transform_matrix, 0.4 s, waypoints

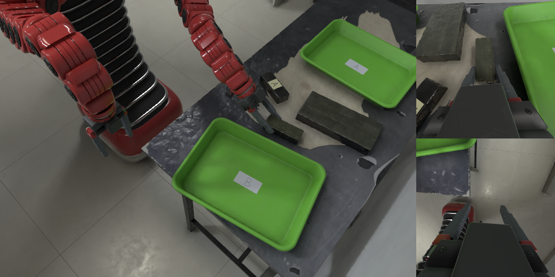R 624 -369 152, 0 1 -100, 0 -100 -1, 70. L 854 39 26, 75 14 -64, 18 -98 0, 44. Camera 1083 -523 870, -35 38 -85, 73 68 1
right matrix: 1.000 -0.002 0.001 0.624 -0.002 -1.000 0.008 -0.369 0.001 -0.008 -1.000 0.152; gripper: 0.070
left matrix: 0.633 0.184 0.752 0.854 0.120 -0.983 0.140 0.039 0.765 0.001 -0.644 0.026; gripper: 0.044

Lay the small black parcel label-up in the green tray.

right matrix: 0.994 -0.069 0.085 0.641 -0.086 -0.973 0.213 -0.320 0.068 -0.219 -0.973 0.156
left matrix: 0.627 0.165 0.761 0.841 0.223 -0.974 0.027 0.035 0.746 0.153 -0.648 0.076; gripper: 0.040
